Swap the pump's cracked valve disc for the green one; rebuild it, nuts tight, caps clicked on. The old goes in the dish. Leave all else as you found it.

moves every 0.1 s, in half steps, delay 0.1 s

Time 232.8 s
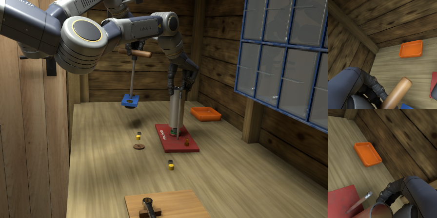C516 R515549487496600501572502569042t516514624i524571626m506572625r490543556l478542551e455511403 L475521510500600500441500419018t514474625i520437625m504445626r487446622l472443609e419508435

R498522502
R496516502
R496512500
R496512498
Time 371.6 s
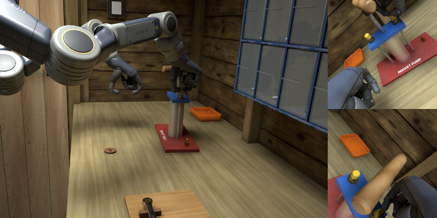C516 R517549475498600504580500560003t518533605i518558607m506545563r490543556l478541551e455515394 L470558496498600500403498476027t516482606i516425607m506457574r490460566l478461559e397534440

R496538502
hold
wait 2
R498496502t500505498i501494498
R492486500t500501500i500499500
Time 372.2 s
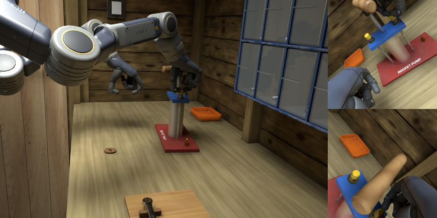C516 R517549475496600502580501560003t518533606i518558607m506545563r490543556l478541551e455515395 L470558496498600500403498476027t516482606i516425607m506457574r490460566l478461559e397534440

R488470498t500498499i500501499
R482446493t500501499i500500499
R477426483t500496500i499505500m500499503r500499502l500499501
R471420479t499488502i498514501m500499506r500500504l500499504
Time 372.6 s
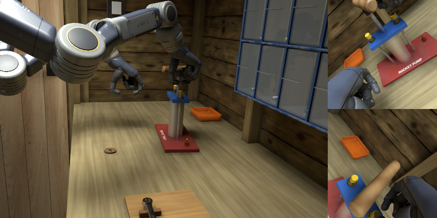C516 R514539474496600502580502560004t518533605i518559607m506544563r490543557l478541551e457513393 L470558496498600499403498476027t516482606i516425607m506457574r490460566l478461559e397534440

R465418481t498480505i497522504m500500507r500498506l500499503e513472484
R458422489498502500500t497485505i497518505m500500506r500499503l501499506
R452442510500512496500t498490504m500500505r500500502
R445466532502524490500m500500504r500500502l501499504
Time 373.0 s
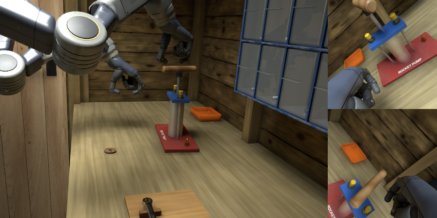C516 R505523472498600502582500557033t515514611i515580612m506544571r490541562l479539557e459508391 L470558496498600500403498476027t516482606i516425607m506457574r490460566l478461559e397534440

R442486554502530486500i500501501m500500503l500500502
R444502566503532484500r500500502
R456522555500524488500r500500502
R473536531500516492500
